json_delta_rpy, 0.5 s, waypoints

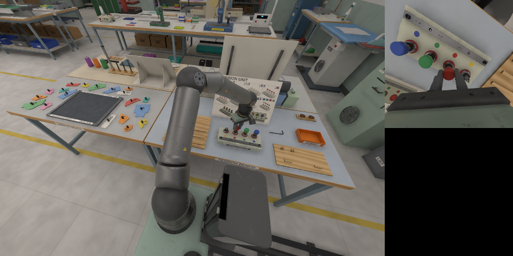R -189 -518 94, 0 0 -100, 82 57 0, 27. Base. Camera -48 75 735, 16 -62 -77, -97 -25 0

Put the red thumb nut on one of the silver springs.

{"arm": {"position": {"x": 0.0, "y": 1.1, "z": -0.6}, "rotation": {"roll": 0.4, "pitch": -0.3, "yaw": -56.0}, "grip": 0.19}, "base": {"forward": -0.3, "left": 0.0, "turn_left": 0.0}}
